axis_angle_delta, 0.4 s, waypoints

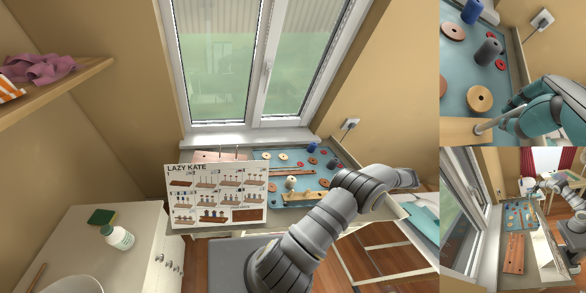R 354 -536 107, 0 0 -100, 79 -61 0, 2, tips 12 33 104, 18 50 106, 3 45 104. Base. Camera 21 152 715, 72 -5 -69, -6 -100 0

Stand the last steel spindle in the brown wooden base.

position: -0.1 0.0 5.0; gripper: 0.0; thumb: 0.1 0.6 -0.2; index: -0.1 -0.6 -0.2; middle: 0.0 0.0 0.0
